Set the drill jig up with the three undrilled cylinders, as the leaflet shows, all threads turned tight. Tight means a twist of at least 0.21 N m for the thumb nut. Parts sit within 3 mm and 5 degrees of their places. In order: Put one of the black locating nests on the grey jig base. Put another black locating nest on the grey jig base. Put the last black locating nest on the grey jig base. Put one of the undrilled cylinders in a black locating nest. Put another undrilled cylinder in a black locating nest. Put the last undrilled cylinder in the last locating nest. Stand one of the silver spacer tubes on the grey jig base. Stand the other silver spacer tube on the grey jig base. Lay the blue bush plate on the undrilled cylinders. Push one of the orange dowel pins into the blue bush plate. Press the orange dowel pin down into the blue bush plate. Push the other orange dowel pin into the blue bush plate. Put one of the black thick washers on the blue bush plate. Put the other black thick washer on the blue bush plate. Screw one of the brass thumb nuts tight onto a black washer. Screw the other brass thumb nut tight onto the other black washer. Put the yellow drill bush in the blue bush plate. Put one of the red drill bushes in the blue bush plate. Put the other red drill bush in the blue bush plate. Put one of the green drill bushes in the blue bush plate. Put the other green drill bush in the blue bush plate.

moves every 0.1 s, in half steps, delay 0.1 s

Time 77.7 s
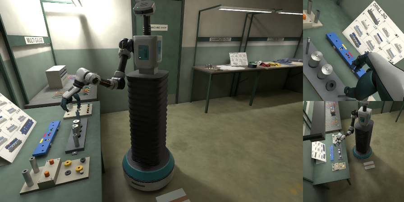C522 R378601464500600500422500438048t515515625i524578625m506578626r490540566l479539559e434583544

R440504601501528502500
R442504600503528501500
R440506601502530499500
R440506601500530500500
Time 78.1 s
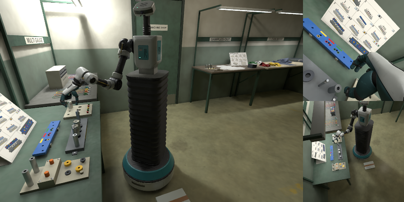C522 R364603487499600500410500456048t515515625i524578625m506578626r490540566l479539559e425588558

R442504600500528500500
R442504600500528500500
R440504601502530499500
R439506599501530502500
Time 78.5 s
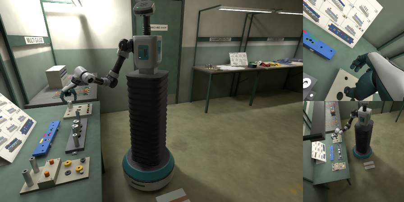C522 R352605506500600500403500475048t515515625i524578625m506578626r490540566l479539559e412588577

R441506598501528502500
R442504600500528500500
R443504597502528499500
R447508591502526499500
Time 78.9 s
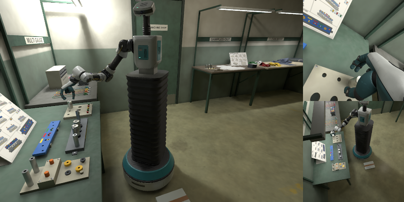C522 R341606524499600500400499492048t515515625i524578625m506578626r490540566l479539559e397579598

R457516572500522500500
R475526544500514500500
R490528516500508500500
R501518502
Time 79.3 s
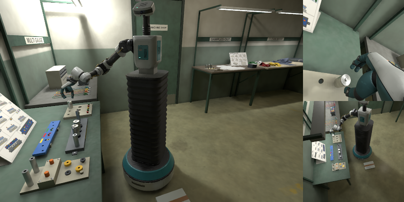C522 R332611539500600500400500507048t515515625i524578625m506578626r490540566l479539559e388566612

hold
hold
hold
hold
hold
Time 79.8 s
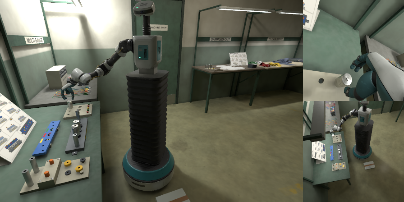C522 R332612539500600500400500508048t515515625i524578625m506578626r490540566l479539559e389567612

R501498497
R500498496
hold
hold
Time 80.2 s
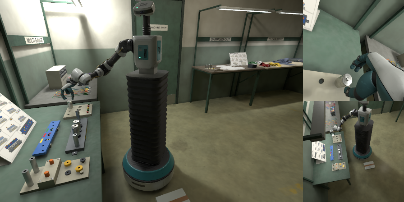C522 R332612538500600500400500508048t515515625i524578625m506578626r490540566l479539559e390568611

hold
R503512501
R503528501
R504536500
R504534498
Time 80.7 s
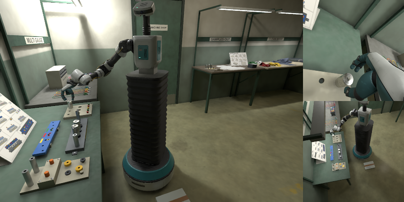C522 R332615539500600500400500508048t515515625i524578625m506578626r490540566l479539559e391570611

R502528499
R502520499
hold
R502502499
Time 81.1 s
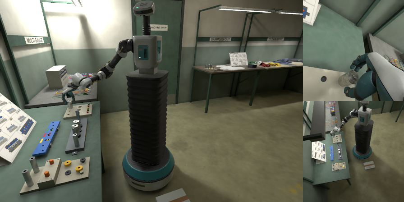C522 R332622539500600500400500508048t515515625i524578625m506578626r490540566l479539559e395574609

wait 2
R502496499
Rt500506500i500495500m500494500
hold
Rt500505500i500495500m500494500
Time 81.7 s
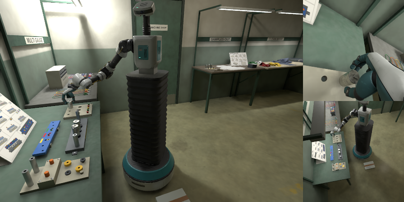C522 R332622539500600500400500508046t515516625i524577626m506577626r490540566l479539559e395575609

Rt500505500i500494500m500494500
Rt500505500i500495500m500494500
Rt500505500i500494500m500494500
Rt500501500i500499500m500498500
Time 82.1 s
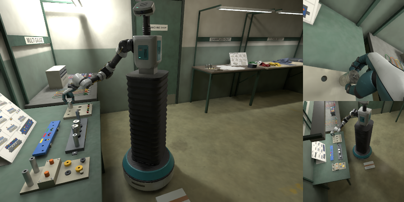C522 R332622539500600500400500508032t515522625i524570626m506569626r490540566l479539559e395575609

Rt501514496i499494498m500493497r500500499l500500499
Rt502527491i498488496m500488494r500500497l500500498
Rt504536486i498483494m499483492l501500497
R502484499t503534487r500500497
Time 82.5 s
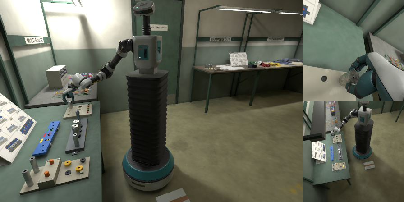C522 R332622539500600500400500508028t515525624i524568625m506567625r490540564l479539558e395575609

R502464499t503534487i497482495m500483493r500500497l501501497
R511444486501494502500r500500497
R526436463500486500500i497482494m500483493r500500497l500500498
R543438437500478500500r500500497l500500498
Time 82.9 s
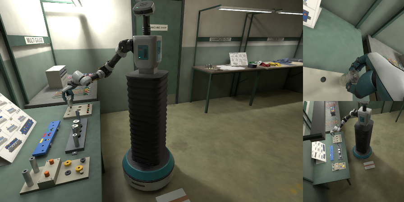C522 R333615537499600500400499506027t515525624i524568625m506567625r490540560l479540555e393572610

R556446419500474500500
R563454407500472500500
R566456403500470500500r500501498l500501499
R565458406500470500500
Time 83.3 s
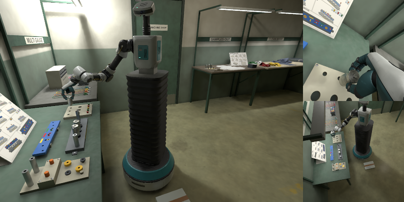C522 R342607524500600500400500490027t515525624i524568625m506567625r491540558l479540553e398579598

R565456406500470500500
R565458406500470500500r499501499l500501499
R565456406500468500500
R566456407500470500500
